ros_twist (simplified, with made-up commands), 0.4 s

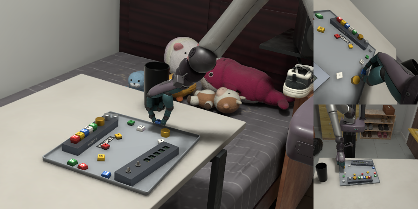R 583 -31 48, 0 0 -100, 99 17 0, 6, tips 15 31 125, 16 60 125, 6 44 71, -10 40 64, -21 40 57. Base. Camera -109 1058 675, 49 -77 -41, -83 -56 5

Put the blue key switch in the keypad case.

twist: {linear: {x: -0.127, y: 0.200, z: 0.003}, angular: {x: 0.02, y: 0.01, z: -0.35}}
gripper: {position: 0.000}
thumb: {thumb_x: 0.000, thumb_y: 0.000, thumb_z: 0.000}
index: {index_x: 0.000, index_y: 0.000, index_z: 0.000}
middle: {middle_x: 0.000, middle_y: 0.000, middle_z: 0.000}
ring: {ring_x: 0.000, ring_y: 0.000, ring_z: 0.000}
little: {little_x: 0.000, little_y: 0.000, little_z: 0.000}
cmd_vel: {linear: {x: 0.000, y: 0.000}, angular: {z: 0.000}}
